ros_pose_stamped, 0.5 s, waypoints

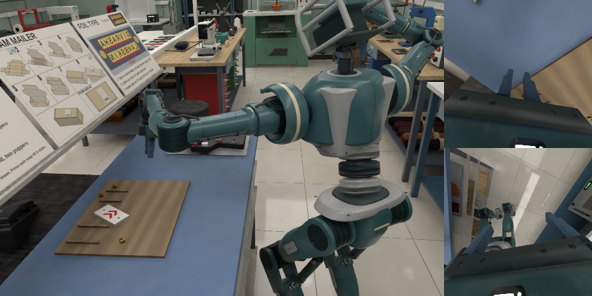R 312 -310 321, 0 0 -100, 0 -100 0, 110. L 394 542 85, 10 16 -98, -100 2 -10, 22. Base. Camera -787 800 646, 82 -38 -43, -44 -90 -5
right_pose: {position: {x: 0.3120, y: -0.3103, z: 0.3213}, orientation: {x: -1.000, y: 0.000, z: 0.000, w: 0.002}}
right_gripper: {position: 0.1100}
left_pose: {position: {x: 0.3937, y: 0.5419, z: 0.0855}, orientation: {x: -0.701, y: 0.707, z: 0.023, w: 0.092}}
left_gripper: {position: 0.0221}
base: {forward: 0.0000, left: 0.0000, turn_left: 0.000}

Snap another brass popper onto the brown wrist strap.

right_pose: {position: {x: 0.3120, y: -0.3102, z: 0.3213}, orientation: {x: -1.000, y: 0.000, z: 0.000, w: 0.001}}
left_pose: {position: {x: 0.3509, y: 0.6664, z: 0.0724}, orientation: {x: -0.535, y: 0.834, z: 0.058, w: 0.121}}
base: {forward: 0.0000, left: 0.0001, turn_left: 0.000}
